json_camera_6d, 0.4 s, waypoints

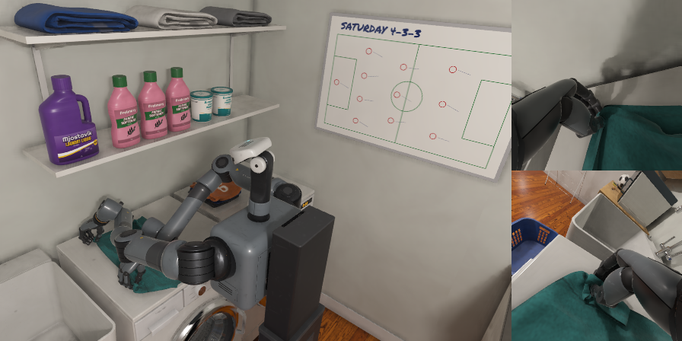R -454 423 1327, -5 89 45, -73 27 -62, 1, tips 18 42 120, 25 59 123, 6 60 124, -14 59 121. L -702 297 1543, -7 86 50, 98 14 -11, 7, tips 17 -38 122, 25 -59 124, 6 -62 124, -14 -59 121. Base. Camera 1013, 6 -89 -45
{"right": {"position": [-0.454, 0.423, 1.327], "rotation": [0.677, 0.364, -0.640, -0.734, 0.274, -0.621], "gripper": 0.001, "thumb": [0.018, 0.042, 0.120], "index": [0.025, 0.059, 0.123], "middle": [0.006, 0.060, 0.124], "ring": [-0.014, 0.059, 0.121]}, "left": {"position": [-0.702, 0.297, 1.543], "rotation": [0.163, -0.482, 0.861, 0.984, 0.142, -0.107], "gripper": 0.007, "thumb": [0.017, -0.038, 0.122], "index": [0.025, -0.059, 0.124], "middle": [0.006, -0.062, 0.124], "ring": [-0.014, -0.059, 0.121]}, "base": [0.000, 0.000, 0.000]}

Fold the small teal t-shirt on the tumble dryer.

{"right": {"position": [-0.454, 0.424, 1.327], "rotation": [0.677, 0.363, -0.640, -0.734, 0.275, -0.621], "gripper": 0.004, "thumb": [0.017, 0.040, 0.122], "index": [0.025, 0.059, 0.123], "middle": [0.006, 0.060, 0.124], "ring": [-0.014, 0.058, 0.121]}, "left": {"position": [-0.701, 0.298, 1.544], "rotation": [0.164, -0.482, 0.861, 0.984, 0.142, -0.107], "gripper": 0.016, "thumb": [0.016, -0.029, 0.124], "index": [0.025, -0.062, 0.124], "middle": [0.006, -0.062, 0.125], "ring": [-0.014, -0.063, 0.121]}, "base": [0.000, 0.000, 0.000]}
